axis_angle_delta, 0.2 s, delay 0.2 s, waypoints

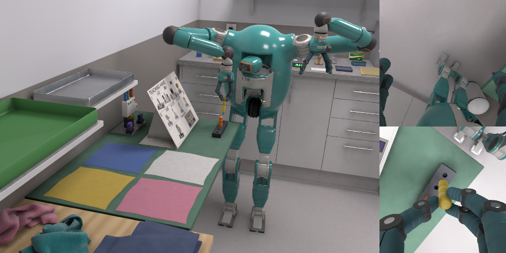R 284 -136 158, 2 0 -100, -57 82 -1, 6, tips 0 -12 145, 12 12 147, -12 10 147. L 340 296 354, 0 0 -100, 50 -87 0, 126, tips 0 75 145, 12 -74 147, -12 -74 147. Base. Camera 2300 161 776, -91 -22 -36, -24 97 3

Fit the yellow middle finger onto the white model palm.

right position: 1.6 -1.9 8.3; rotation: -0.16 0.18 0.97 0.5; gripper: 0.0; thumb: 0.0 1.1 -0.4; index: 0.0 -1.0 -0.3; middle: 0.0 -0.7 -0.3
left position: 0.0 -0.1 0.1; rotation: -0.30 -0.95 -0.05 0.8
base: 0.0 0.0 0.0
